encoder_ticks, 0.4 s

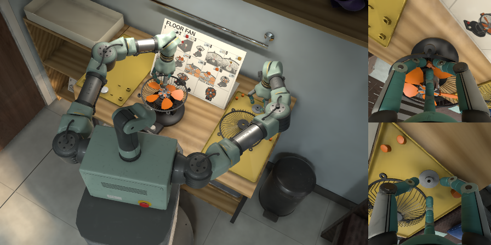R joints 95 48 -110 59 -106 93 -99, 584 -457 830, 0 0 -100, -17 -99 0, 50, tips 0 -33 147, 29 16 146, -28 16 147. L joints 102 3 -106 64 -106 110 -15, 547 11 908, -12 11 -99, 78 -61 -16, 17, tips 0 16 146, 14 -8 146, -14 -8 147. Torso joints 286. Base. Camera -461 -213 2167, 54 6 -84, 18 -98 5
3126,2592,797,2714,839,3104,919,50,0,-33,147,29,16,146,-28,16,147,3205,2080,838,2777,847,3298,1872,17,0,16,146,14,-8,146,-14,-8,147,286,0,0,2048

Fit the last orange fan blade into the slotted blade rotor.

3126,2591,797,2712,839,3105,918,50,0,-34,147,29,16,146,-29,17,146,3202,2080,837,2776,847,3297,1873,12,0,13,146,10,-6,146,-11,-6,146,286,0,0,2048
